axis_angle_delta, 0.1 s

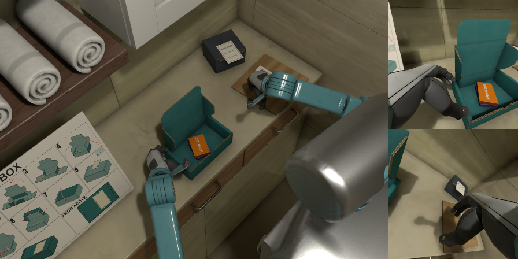R 475 -301 954, 2 -6 -100, 88 -48 5, 61, tips 15 9 124, 21 85 125, 4 85 125. L 513 30 929, 0 -63 -78, -100 -4 3, 70, tips 17 -4 124, 23 -88 125, 4 -90 125. Base. Camera 30 366 2010, 40 -35 -84, -71 -71 -4

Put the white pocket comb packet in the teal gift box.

right position: 1.0 -2.5 -0.4; rotation: 0.06 -0.01 -1.00 9.5; gripper: 6.1; thumb: 0.0 0.0 0.0; index: 0.0 0.0 0.0; middle: 0.0 0.0 0.0
left position: -0.3 -0.2 -1.5; rotation: 0.64 0.76 0.11 1.5; gripper: 7.0; thumb: -0.2 -0.1 0.0; index: -0.3 -0.2 0.0; middle: 0.0 0.0 0.0
